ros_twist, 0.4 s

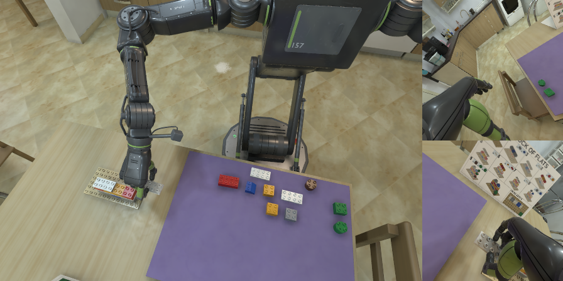R 508 -448 74, 2 3 -100, 99 -14 1, 14, tips 18 27 107, 18 66 107, 6 45 63, -10 43 56, -22 42 51. L 446 285 305, 0 0 -100, -100 0 0, 96, tips 15 12 123, 21 -106 124, 4 -106 125, -13 -107 122, -28 -104 102. Base. Camera 746 -232 738, -53 -7 -85, -11 99 -1

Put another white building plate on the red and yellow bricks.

right_twist: {linear: {x: 0.025, y: -0.177, z: 0.000}, angular: {x: 0.01, y: 0.01, z: -0.01}}
right_gripper: {position: 0.000}
right_thumb: {thumb_x: 0.000, thumb_y: 0.000, thumb_z: 0.000}
right_index: {index_x: 0.000, index_y: 0.000, index_z: 0.000}
right_middle: {middle_x: 0.000, middle_y: 0.000, middle_z: 0.000}
right_ring: {ring_x: 0.000, ring_y: 0.000, ring_z: 0.000}
right_little: {little_x: 0.000, little_y: 0.000, little_z: 0.000}
left_twist: {linear: {x: 0.000, y: -0.001, z: 0.000}, angular: {x: 0.00, y: 0.00, z: 0.00}}
left_gripper: {position: 0.096}
left_thumb: {thumb_x: 0.000, thumb_y: 0.000, thumb_z: 0.000}
left_index: {index_x: 0.000, index_y: 0.000, index_z: 0.000}
left_middle: {middle_x: 0.000, middle_y: 0.000, middle_z: 0.000}
left_ring: {ring_x: 0.000, ring_y: 0.000, ring_z: 0.000}
left_little: {little_x: 0.000, little_y: 0.000, little_z: 0.000}
cmd_vel: {linear: {x: 0.000, y: 0.000}, angular: {z: 0.000}}
